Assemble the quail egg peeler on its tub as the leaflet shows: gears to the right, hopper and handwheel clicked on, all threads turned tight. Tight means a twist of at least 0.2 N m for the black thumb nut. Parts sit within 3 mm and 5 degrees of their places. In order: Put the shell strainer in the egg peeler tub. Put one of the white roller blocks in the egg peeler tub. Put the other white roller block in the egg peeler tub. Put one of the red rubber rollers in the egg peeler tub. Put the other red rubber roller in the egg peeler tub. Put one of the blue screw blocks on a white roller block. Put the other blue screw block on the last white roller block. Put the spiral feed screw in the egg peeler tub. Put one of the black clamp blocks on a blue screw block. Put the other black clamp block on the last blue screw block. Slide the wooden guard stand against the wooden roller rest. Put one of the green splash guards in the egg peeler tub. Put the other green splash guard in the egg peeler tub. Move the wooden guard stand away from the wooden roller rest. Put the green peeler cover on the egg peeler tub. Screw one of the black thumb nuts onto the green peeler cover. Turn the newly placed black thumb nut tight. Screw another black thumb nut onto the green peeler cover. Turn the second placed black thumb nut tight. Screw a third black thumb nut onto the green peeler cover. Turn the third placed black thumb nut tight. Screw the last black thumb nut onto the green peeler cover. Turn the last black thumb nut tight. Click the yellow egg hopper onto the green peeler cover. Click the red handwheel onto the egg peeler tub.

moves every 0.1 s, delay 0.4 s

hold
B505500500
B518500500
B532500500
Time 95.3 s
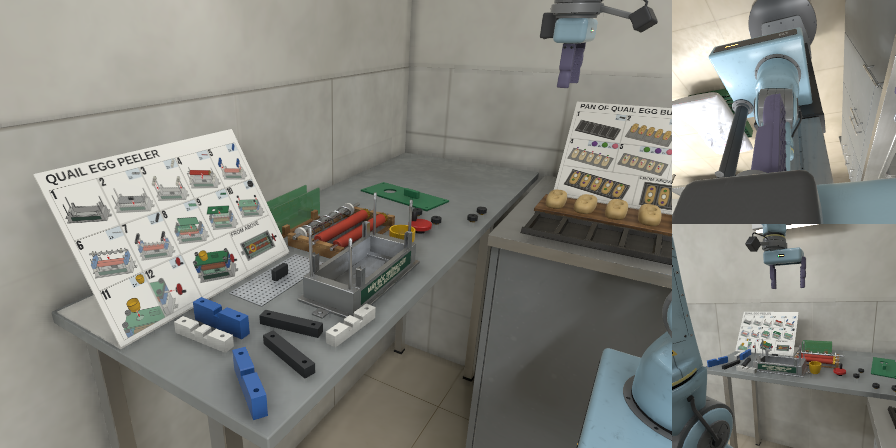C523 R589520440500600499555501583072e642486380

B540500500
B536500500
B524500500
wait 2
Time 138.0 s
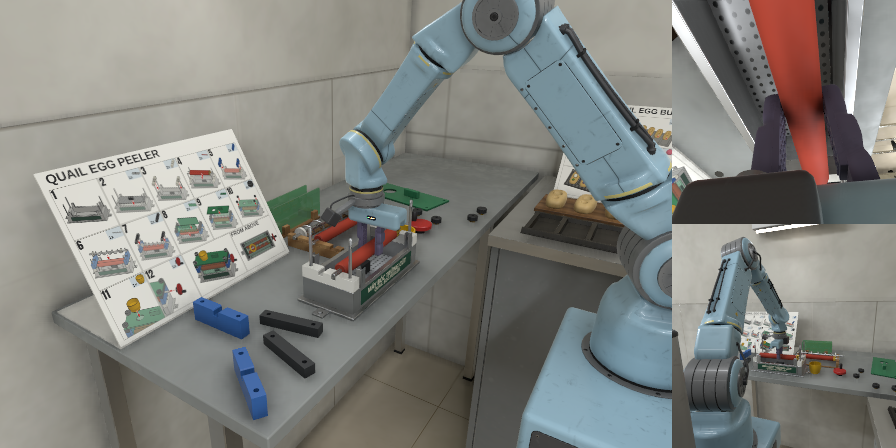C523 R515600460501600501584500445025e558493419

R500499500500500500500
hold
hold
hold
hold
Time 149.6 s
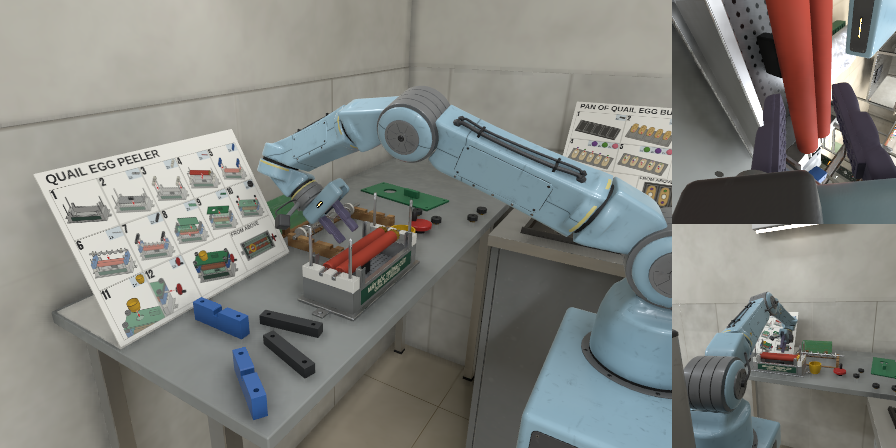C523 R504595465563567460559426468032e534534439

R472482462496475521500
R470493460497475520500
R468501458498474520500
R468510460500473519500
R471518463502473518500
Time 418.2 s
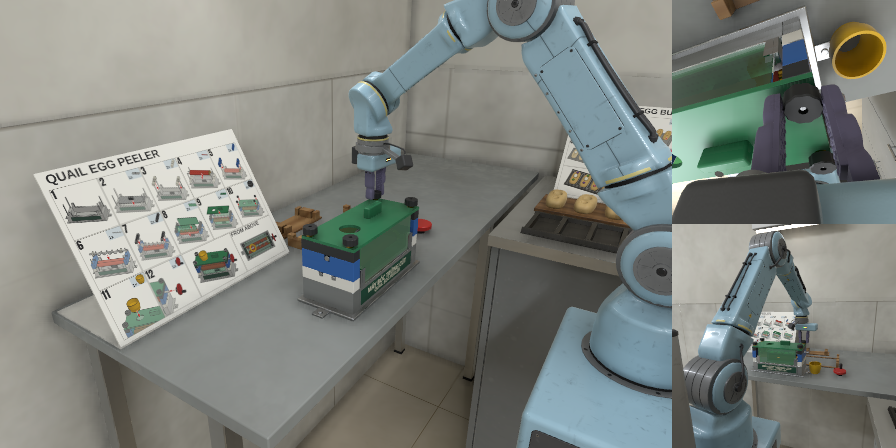C523 R519582487500600500571500570025e572491439

hold
hold
hold
R500500500
R500500500500501500500
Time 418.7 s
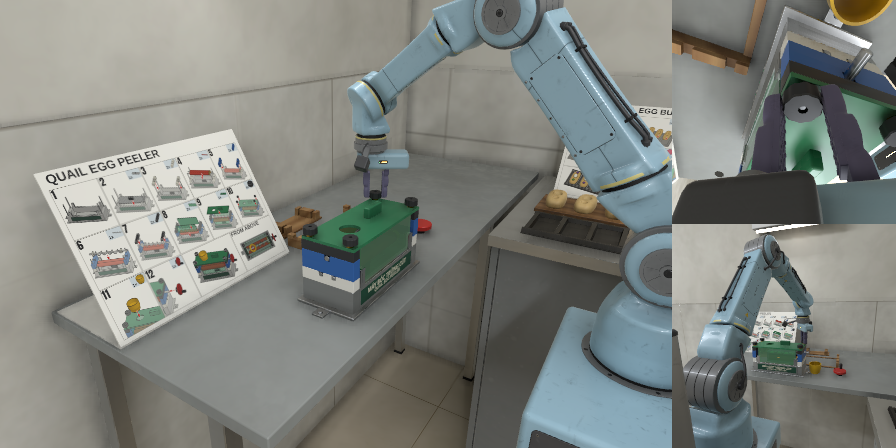C523 R518582489500600500599500510025e568492437

R500500501500509500500
R500500501500519500500
R500500502500524500500
R500500502500524500500
R500500502500524500500
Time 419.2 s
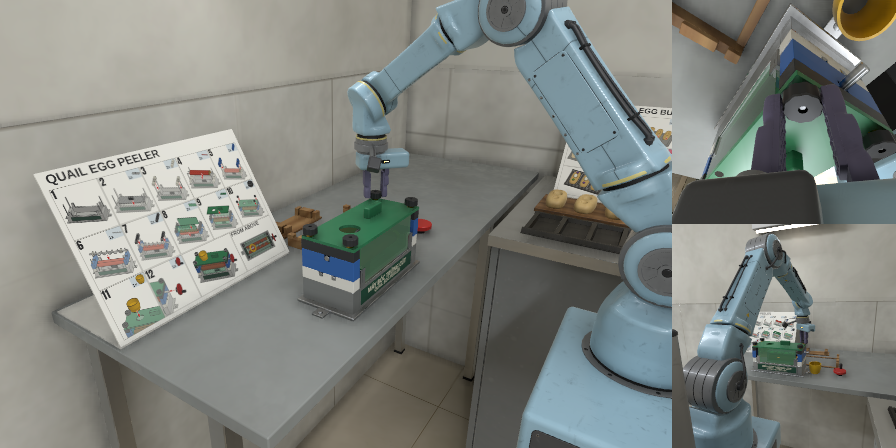C523 R519582489500600500598500521025e569492437

R501500502500523500500
R501500501500518500500
R501500501500512500500
R501500501500510501500
R501500501500510501500
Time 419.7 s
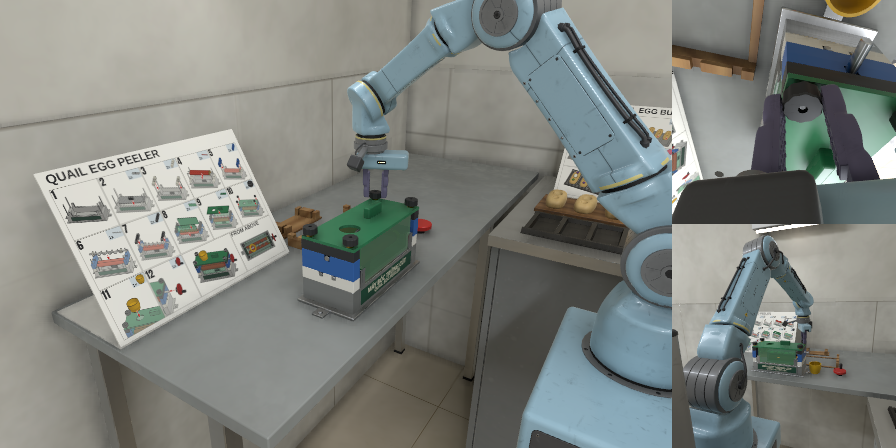C523 R518582490500600501598500480025e567493435

R501500501500509500500
R501500501500509500500
R501500501500510500500
R501500501500510500500
R501500501500509500500
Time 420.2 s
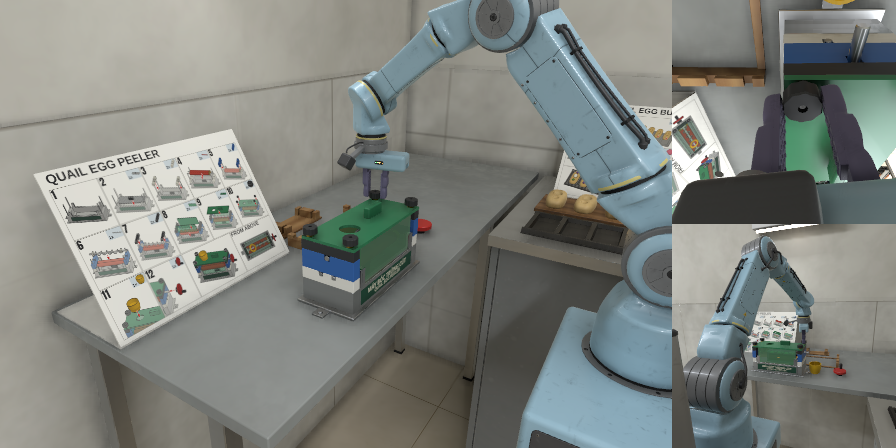C523 R519582490500600501592500462025e565493434

R502500501500509500500
R502500501500509500500
R502500501500510500500
R502500501500516500500
R502500501500519500500
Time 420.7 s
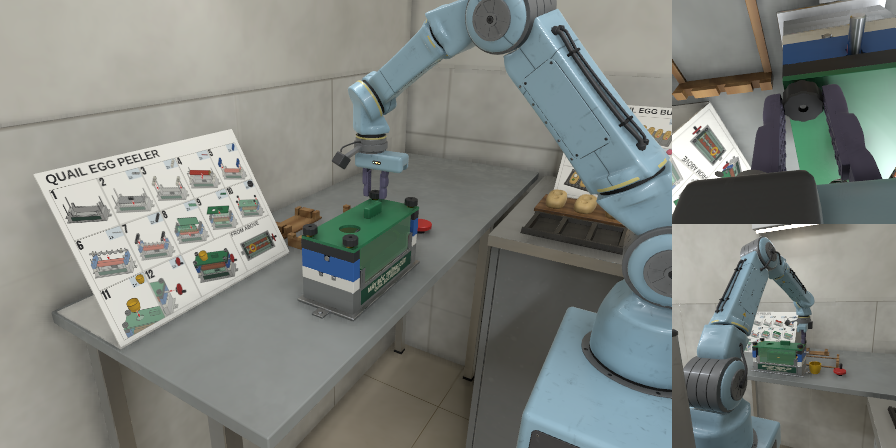C523 R519582491500600500586500448026e564493434

R502500501500513500500
hold
hold
R501500500500502500500
R502500500500510500500
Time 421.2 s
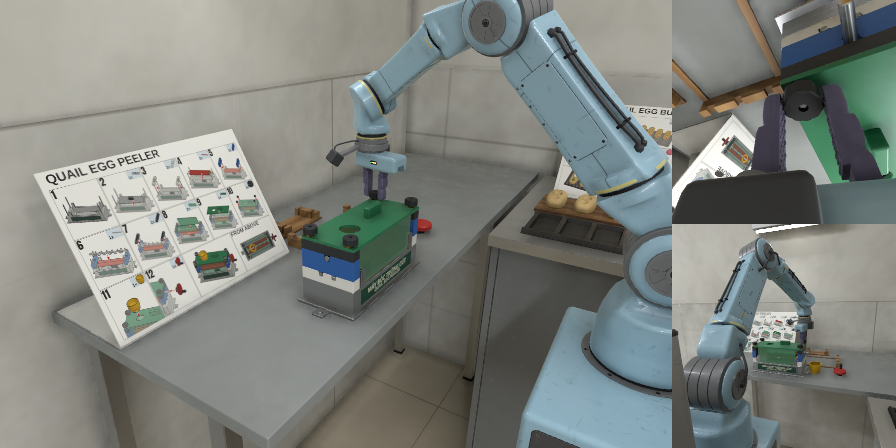C523 R519582491500600501571500429026e563494432

R503500501500518500500
R503500501500522500500
R503500501500522501500
R502500500500515501500
R501500499500507500500
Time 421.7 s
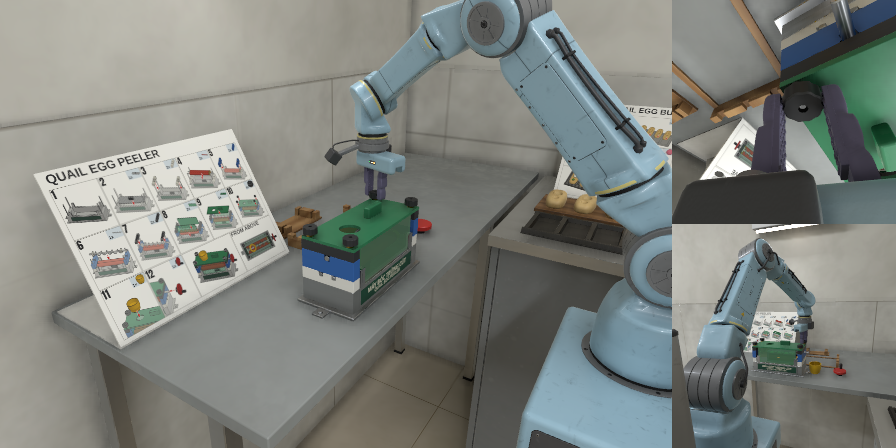C523 R519582492500600500562500421025e562494432

R501500499
hold
R500500500500500500500
hold
hold
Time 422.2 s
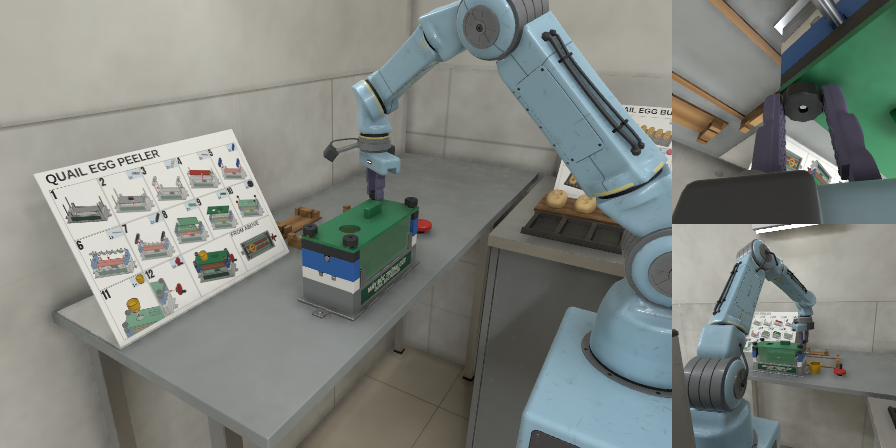C523 R520582492500600501541501409025e560495430

hold
R500500500500500500510
R500500500500500500508
hold
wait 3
R500493500500501500500
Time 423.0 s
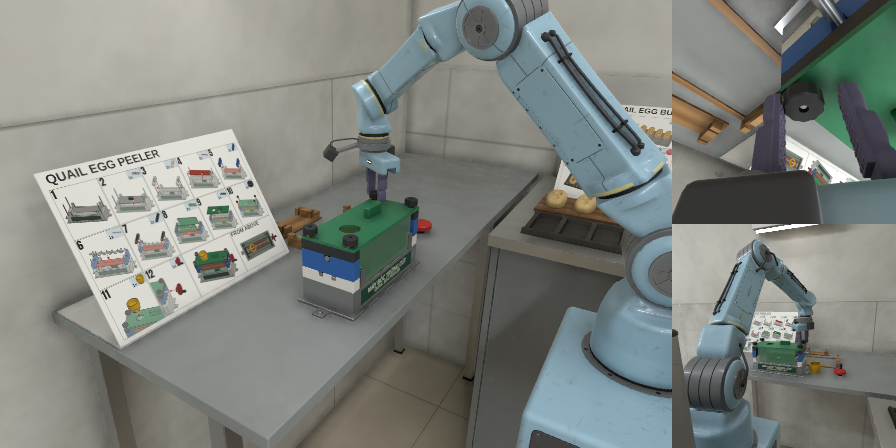C523 R520582492500600500541500409034e560495430

R501486502
R505483506499500501500
R509487512498499503500
R517493521497499505500
R523500528497499507533
R523511528496498508500
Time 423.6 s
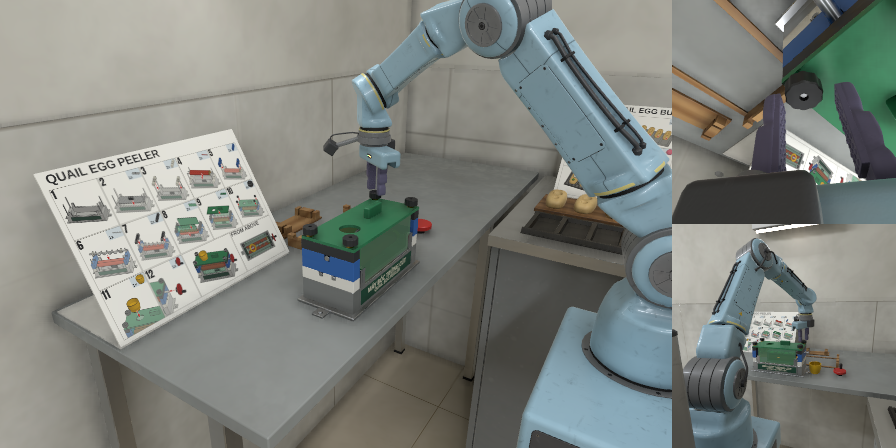C523 R520578493500600500540500408034e561494430

R517521522496498509500
R510531513496498509500
R504536506496499508500
R500530501497499506500
R499519500499499504500
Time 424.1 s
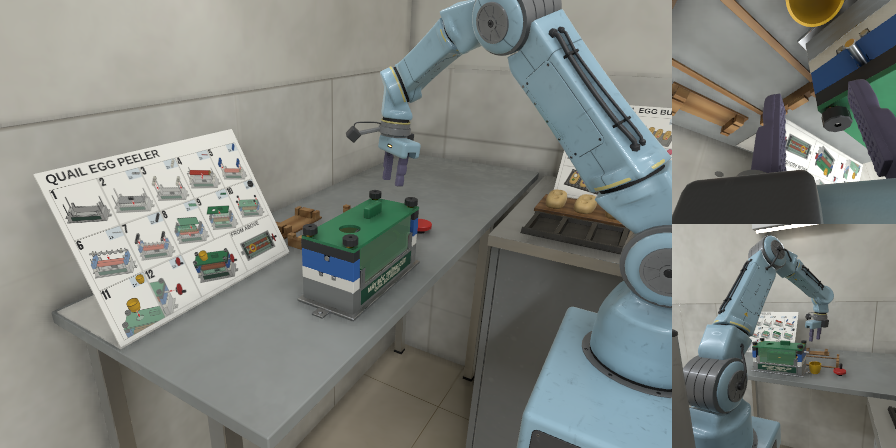C523 R530579505488599494543499410048e568494440

R500509499
hold
hold
R500500500
R500501500
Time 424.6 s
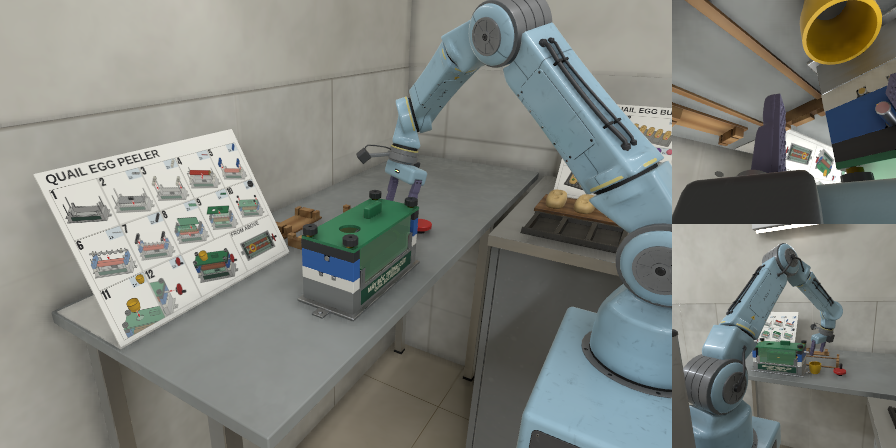C523 R531593508477597489544500410067e570499450

R503507498
R506513496
R508519495
R508523494
R504522495
R501519497
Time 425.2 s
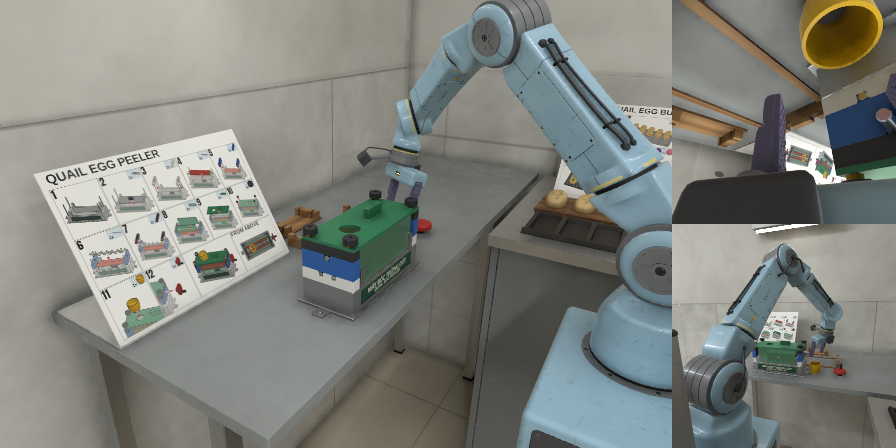C523 R532595507477597489544500410067e570499450

R499515498
R498512498
R499507498
R500503498
hold
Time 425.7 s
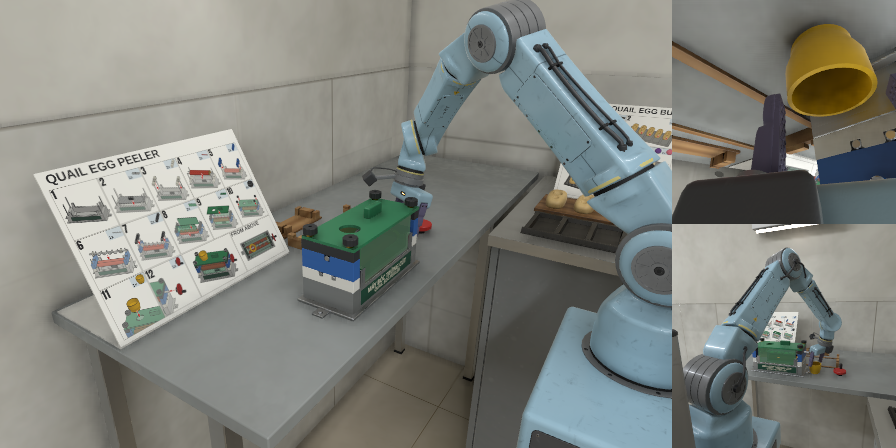C523 R535606505477597489545500410067e569502453

hold
R500499500499500500460
R500499500499500500460
R500500500500500500460
R500501500501500500460
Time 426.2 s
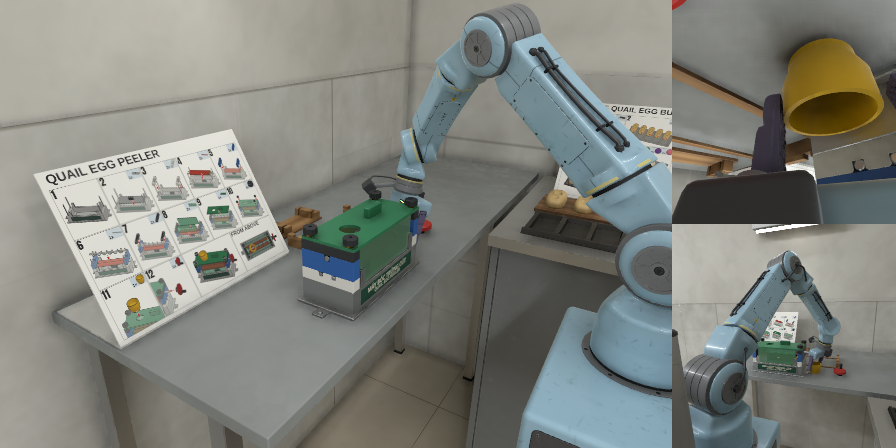C523 R534609504477597489544500410067e568503454

R500501500500500501490
R500501500500500500490
R500501500500500500490
hold
hold
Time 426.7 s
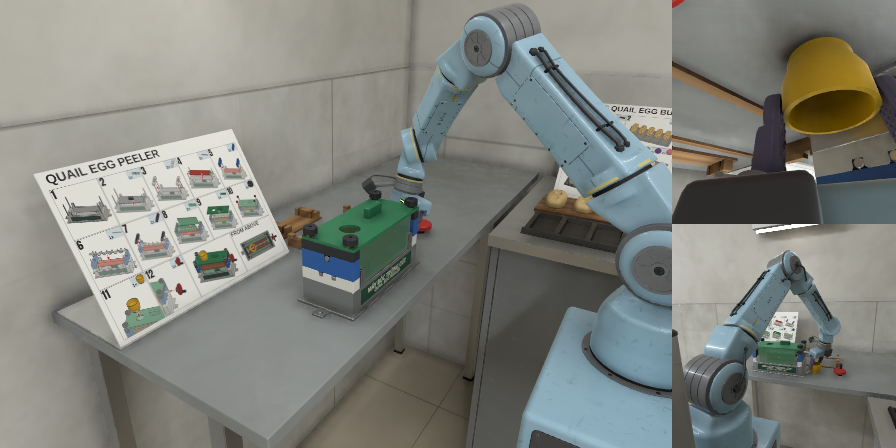C523 R534609504477597488544500410056e568503454

hold
hold
R501490500
R503477501
R507462503
R510453505
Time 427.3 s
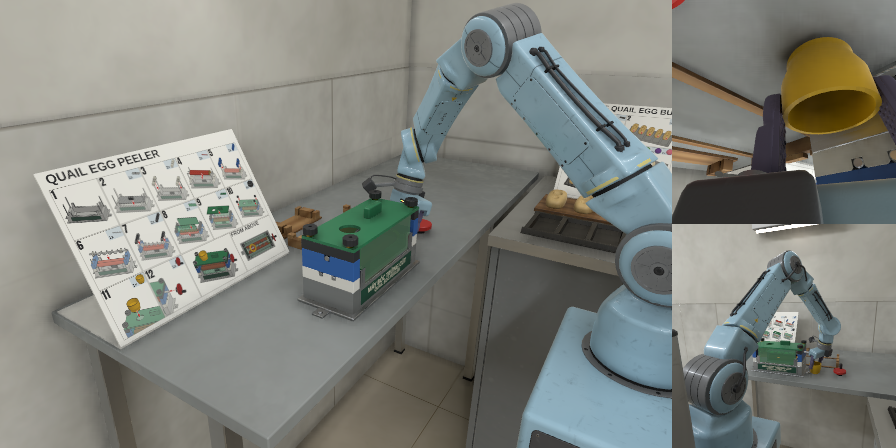C523 R534609504477597488544500410056e568503454

R507449500
R500448492
R490453481
R481458472
R475465464
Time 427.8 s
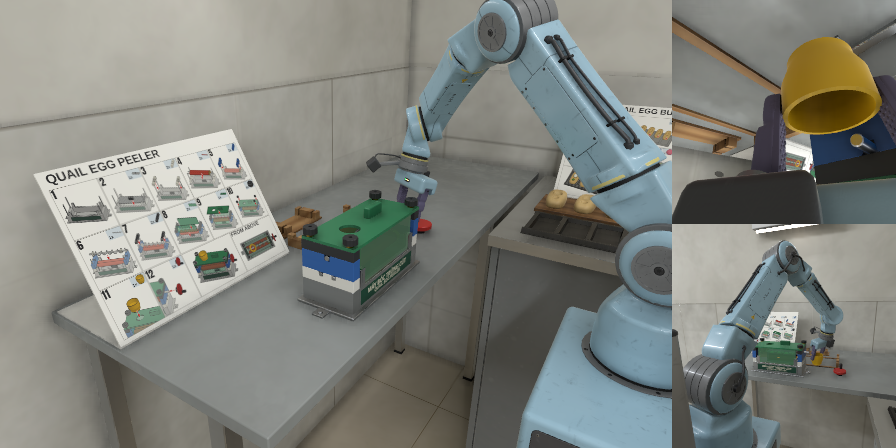C523 R537594505477597488544500410056e573496449

R472473460
R470483457
R469492455
R467501454
R467507454
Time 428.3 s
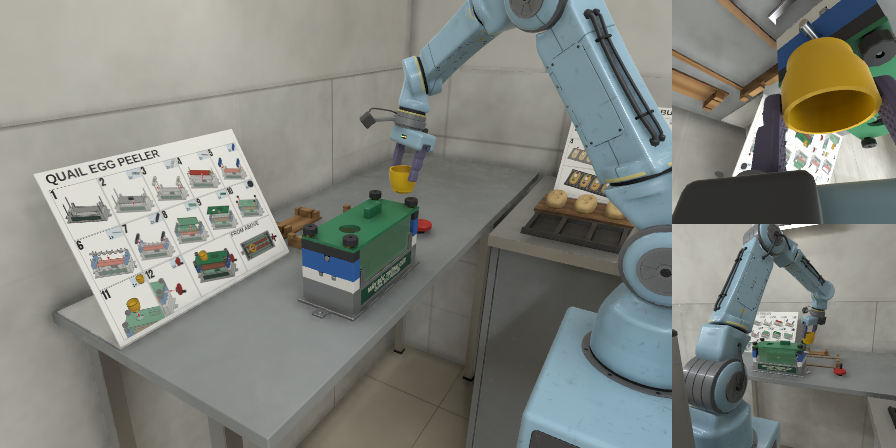C523 R531570493477597489544500410056e578485434

R469513456
R473514461
R480513471
R487509481
R494504492
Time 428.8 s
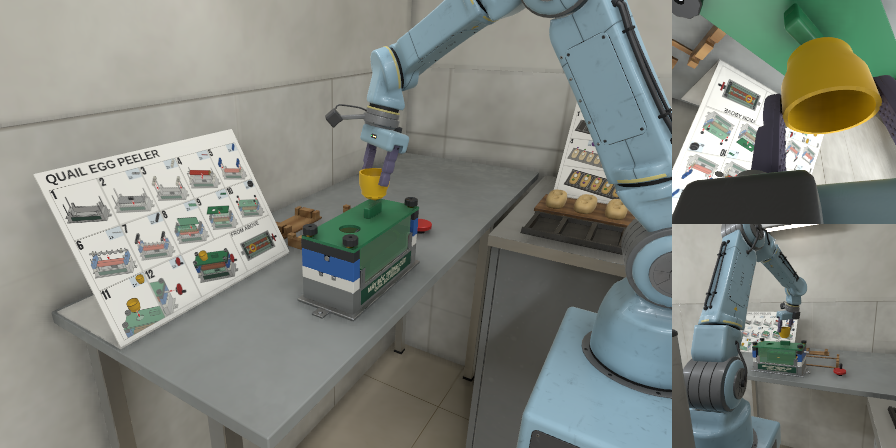C523 R514566469477597488544500410056e576482420

R498501498
R500500500
hold
R500501500
R499506500
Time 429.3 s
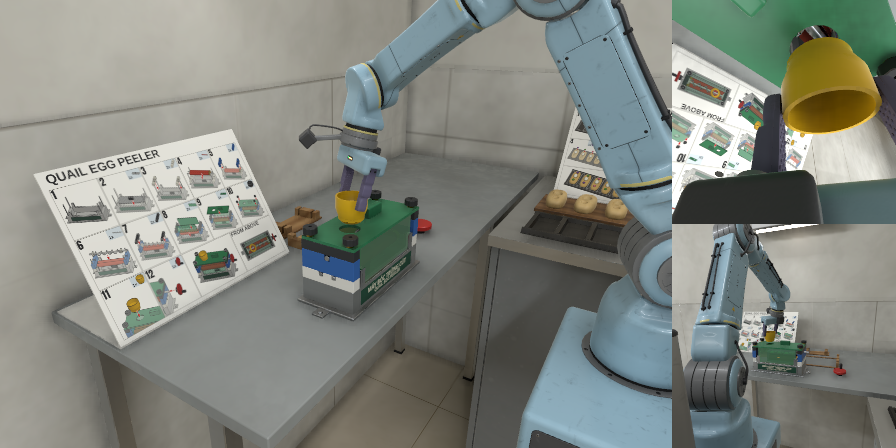C523 R505572455477597488544500410056e572483415

R498511499
R498511499
R500508500
R501504500
hold
R500503500501499499500
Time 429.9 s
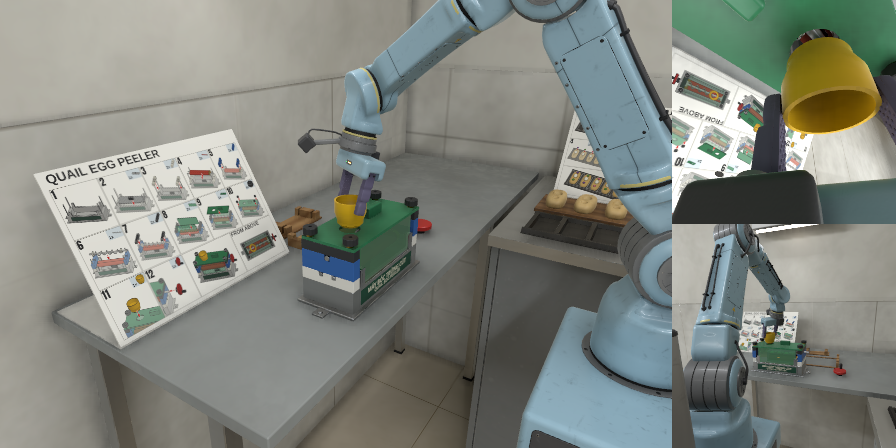C523 R504575454477597488545500410056e571484416

hold
hold
hold
R500504500
hold
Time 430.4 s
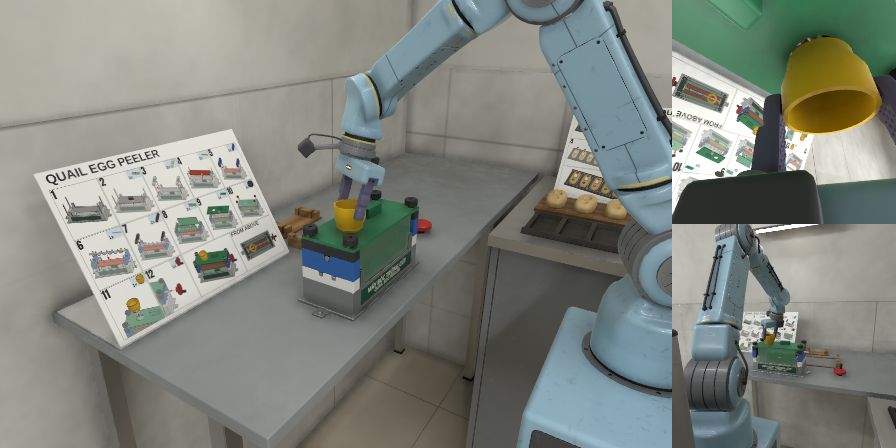C523 R504576454477596488545499411056e570484416

R501503500
hold
R499503499
R499503500
R500503501
hold
R500503501
R500503502
R501503501
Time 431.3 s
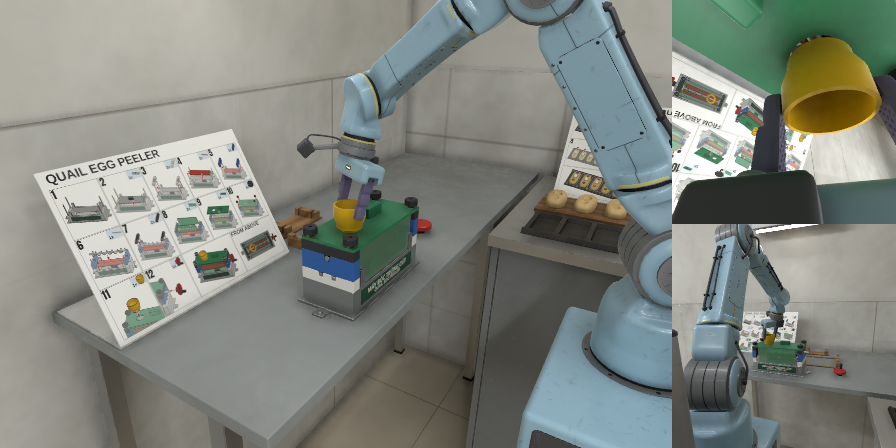C523 R504576454477597487545499411056e570484416

R502503501
hold
R500503500
R499501499
R499501499
R499503499501500500500
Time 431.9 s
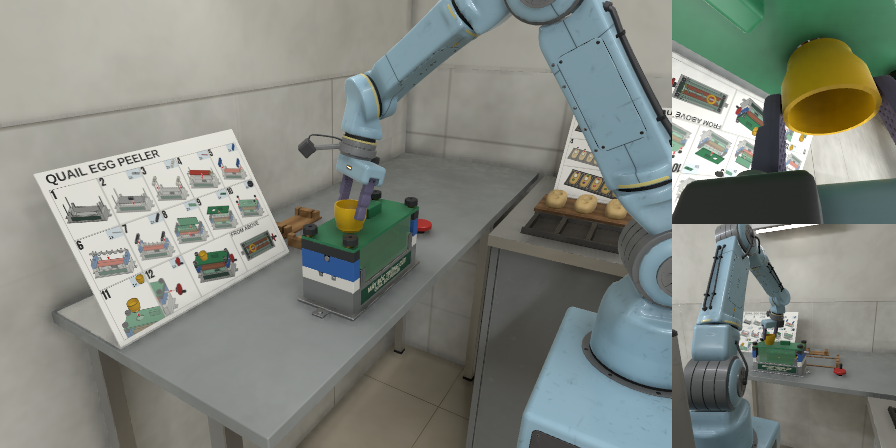C523 R504576455477597488545499411056e570484416

R500505500502499500500
R500506500502499500500
R500506501502499499500
R500507501
R500508501
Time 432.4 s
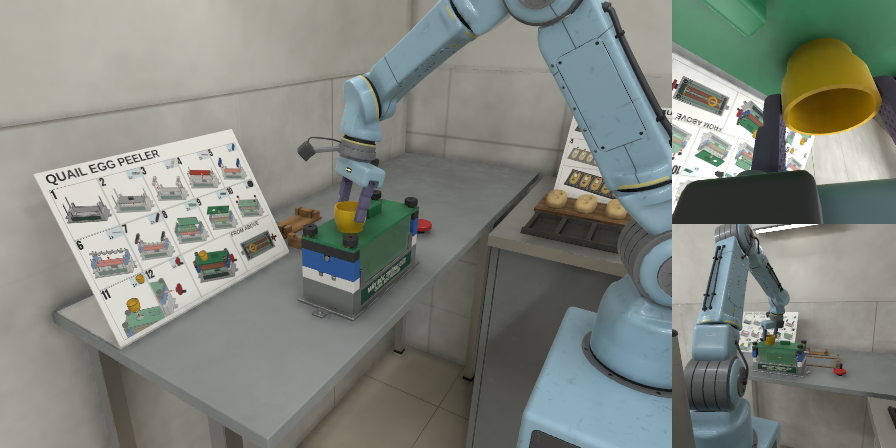C523 R504577455478597490545501411056e569484416

R501508501501500499500
R501509501501500498500
hold
R501508500501499499500
R501506500500499499500
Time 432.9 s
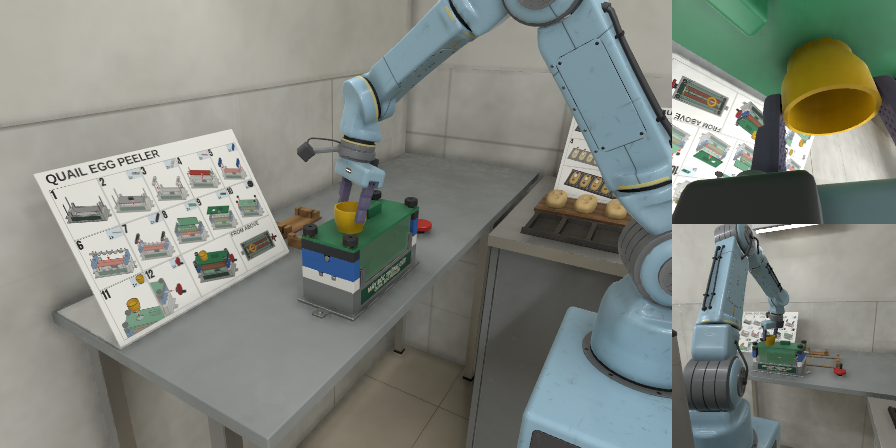C523 R504577455479597490546501411056e569484416

R501505500500499498500
R500505500
R500505500500500499500
R500506500
R500507500501501499500
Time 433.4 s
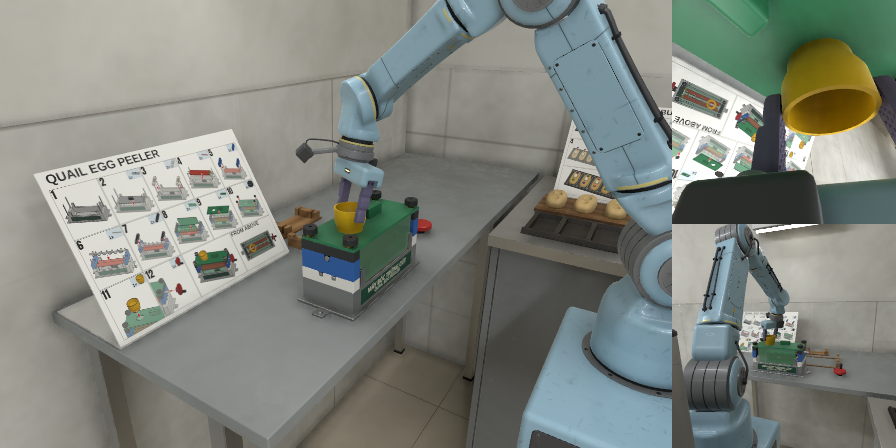C523 R504577455480597489546499411056e568485416

R499500500500500500500
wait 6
R499499500
R499498500
hold
hold
R499499500
R499500500500500500511
hold
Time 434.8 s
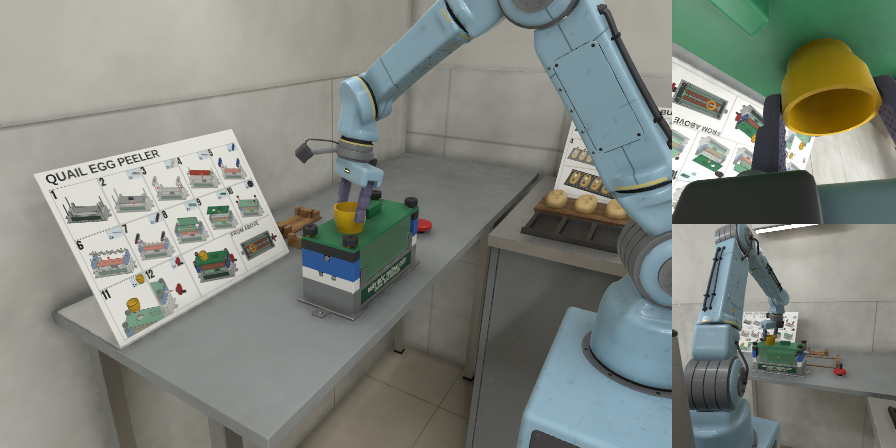C523 R504577455481598489546499411056e568485416

hold
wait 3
R501495503
R502489505
R505481508501498500500
R509477511502496500500
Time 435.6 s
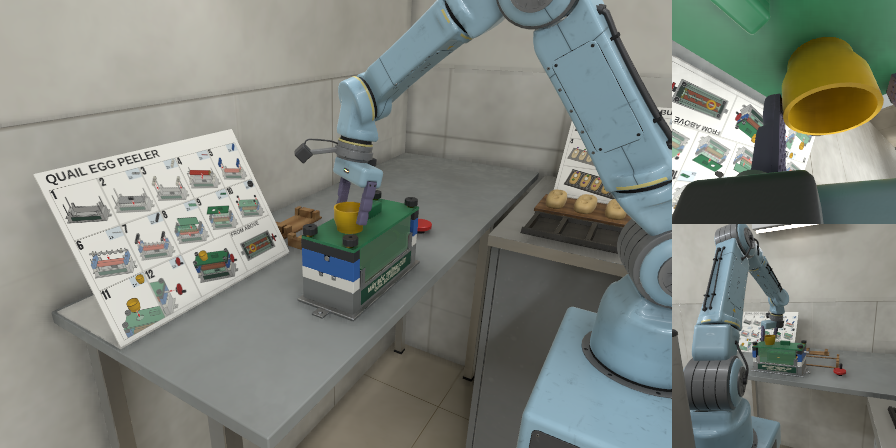C523 R504577455481598489546499411067e568485416

R517480520504490500500
R525486529506484500500
R530491537508480500500
R531494540509478500500
R533497542509477499500
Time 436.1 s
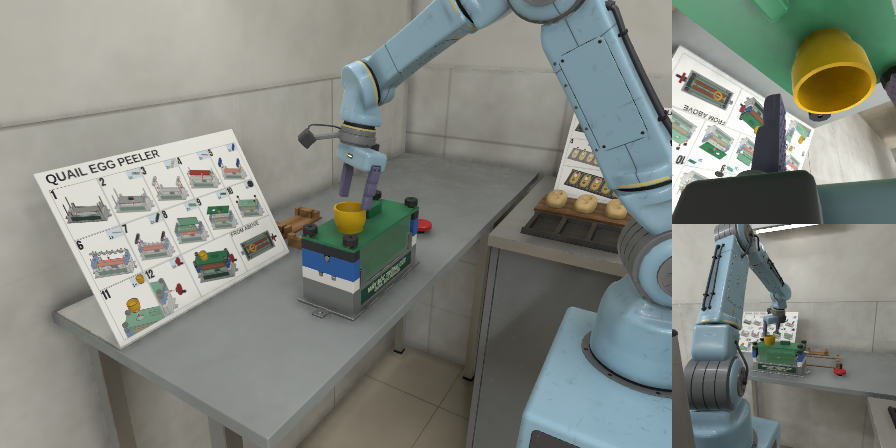C523 R506570458481598490549501413067e571483416

R534499543509477498500
R534500542509477498500
R533502542510476498500
R532508541510475497500
R530516537510473496500
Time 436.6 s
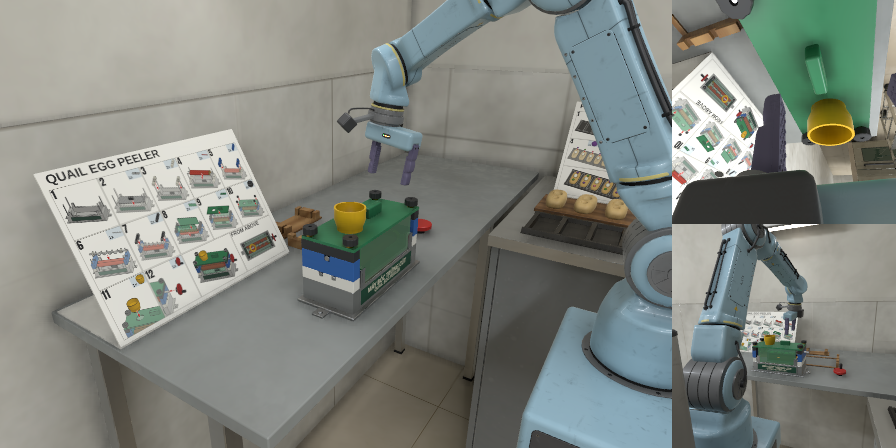C523 R522565478483599497577512438067e579481423

R525526531511472495500
R519536525511471495500
R511545516510472495500
R506549509509475495500
R502547502509478495500
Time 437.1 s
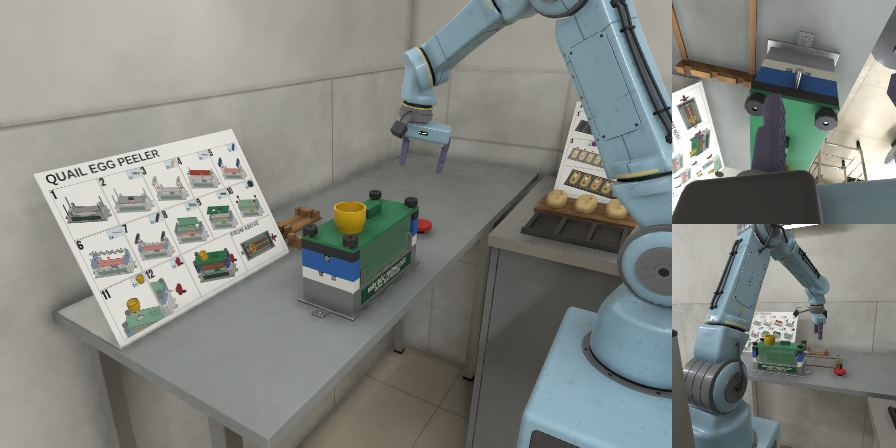C523 R539569500486599508597515483067e584482433

R500541500507482496500
R499530499505487497500
R499519500503492498500
R499509499
R500503499501499500500
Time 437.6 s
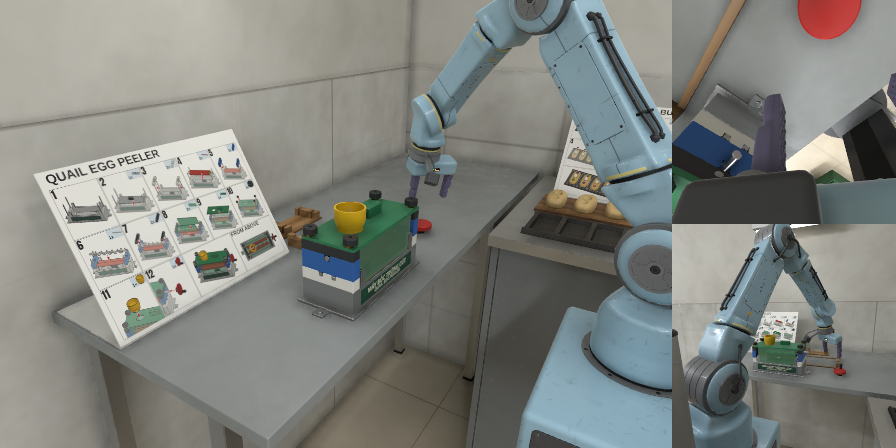C523 R545592509488597519594505533067e582489444

hold
R500500500
R500501502
R501505507
R502509513
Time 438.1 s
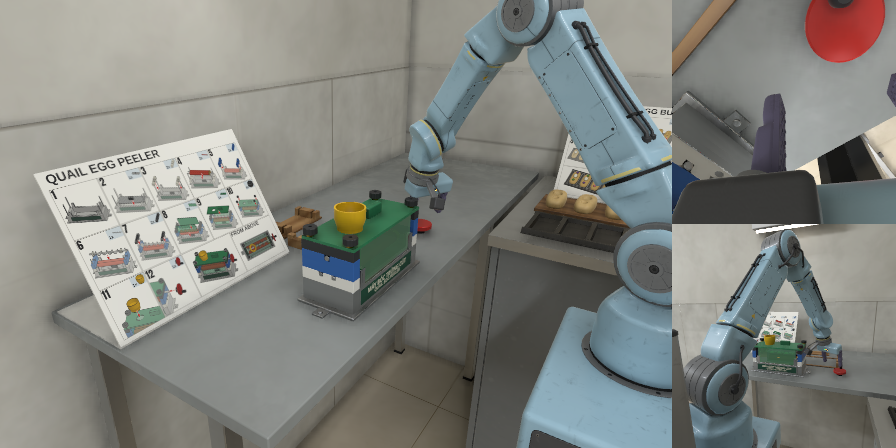C523 R545601508488597523589500546067e579492448

R502514518
R501517520
R500518517
R500517511
R499515506
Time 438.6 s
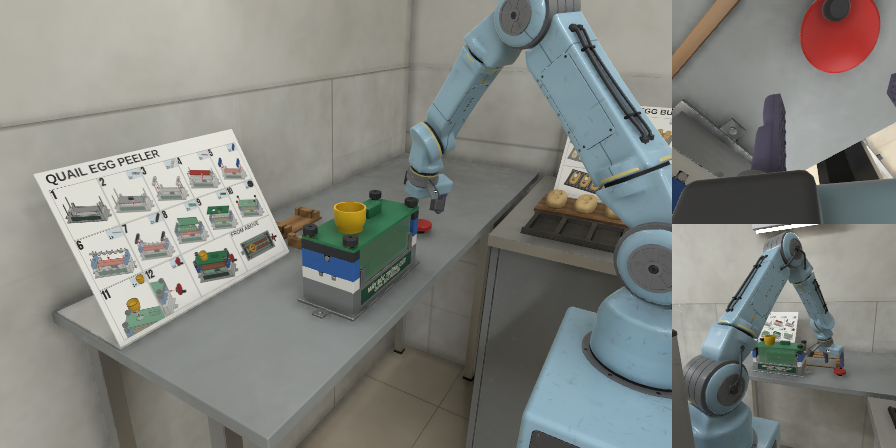C523 R545603511488597523589500546067e579494451

R499512504
R500507502
R501502501
hold
hold
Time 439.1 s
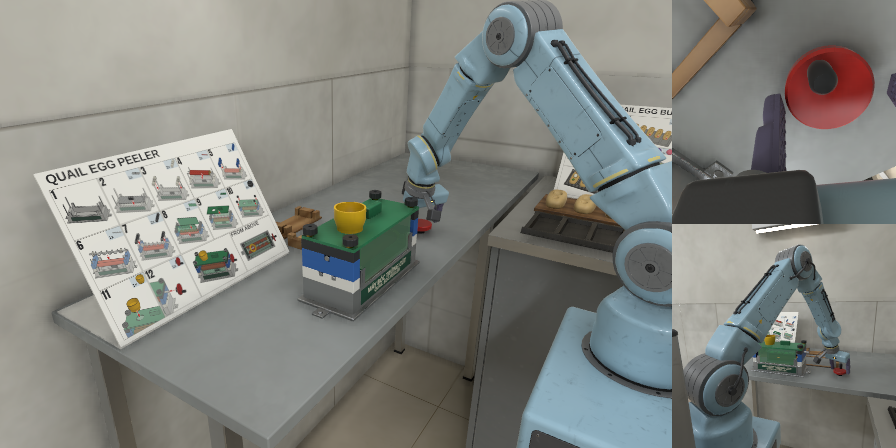C523 R545612519488597523589500546067e578502459

R500500501500499500460
R501500500500499500460
R501500500500500500460
R500500500500501500460
R500500500500500500490
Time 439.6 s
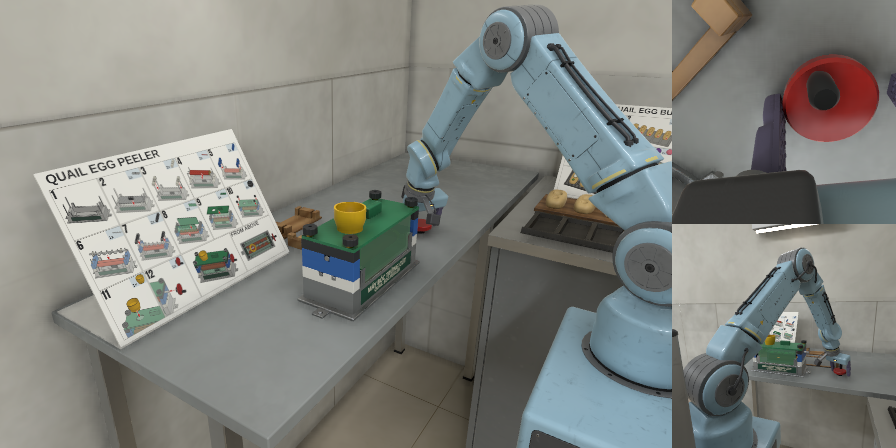C523 R545614520488597523589500546067e577503460

R500500500500500500490
R500500500500500500490
hold
hold
hold
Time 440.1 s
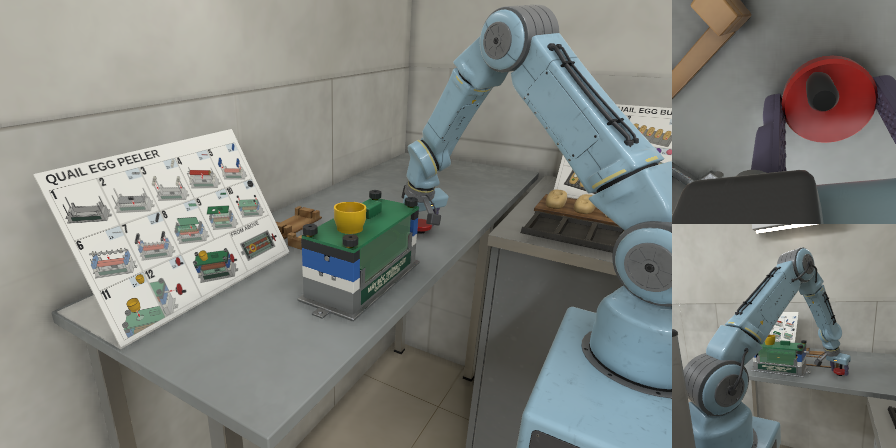C523 R546614520488597523588500547056e577503460

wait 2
R500490499498501500500
R499481498495503501500
R497479494487508504500
R494483490478513507500
R492487488473515509500
R492490487471515510500
R492491487471515509500
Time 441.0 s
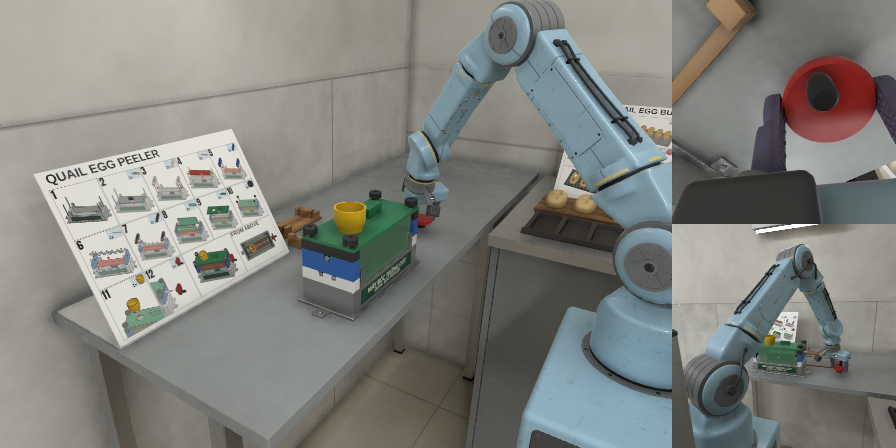C523 R545609519487598518590504543056e579501459

R491491488470515507500
R491492487470515506500
R492492488469514505500
R492491488469513503500
R492490488468512502500
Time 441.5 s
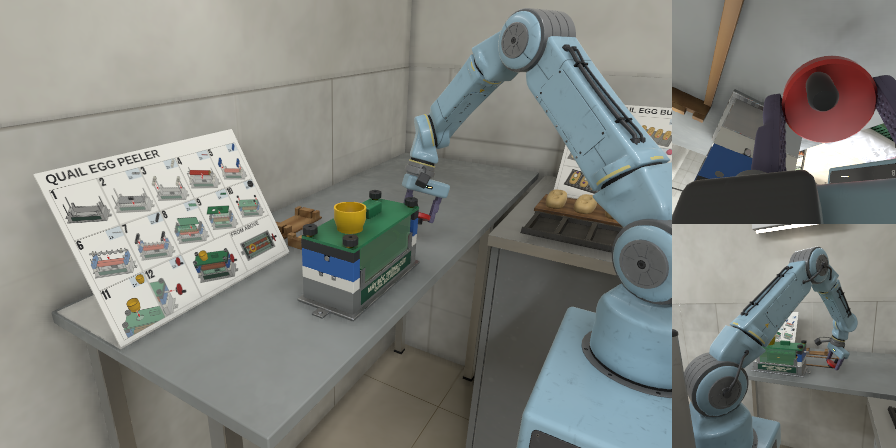C523 R541602512472593475595531507056e587504467

R492490488467511500500
R493490489467509500500
R492490489468509500500
R493490491470508499500
R495492493477506499500
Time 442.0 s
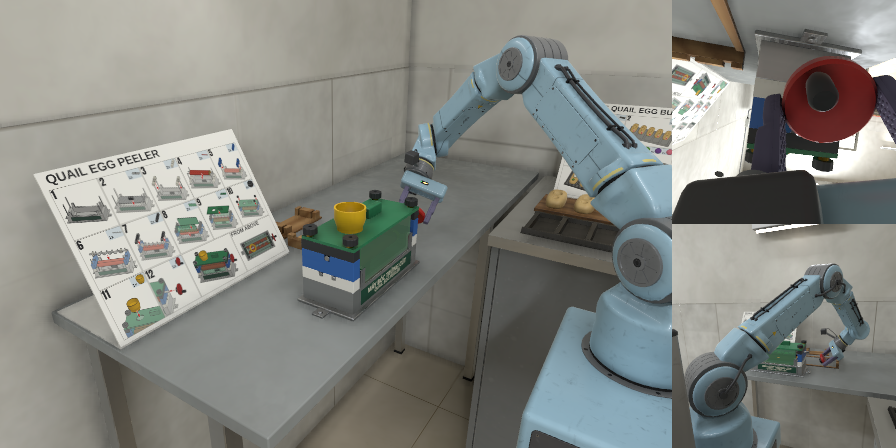C523 R537597506457565438590527465056e591515478

R497496496485504500500
R498498498493502500500
R499500499
hold
hold
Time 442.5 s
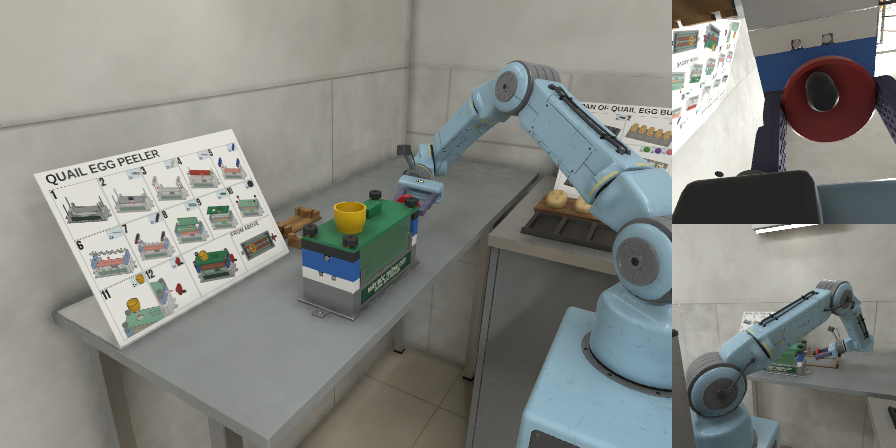C523 R534592501447529420584502445056e593526485

R497500495
R493499491
R493499490500499500500
R495500493
R496500495
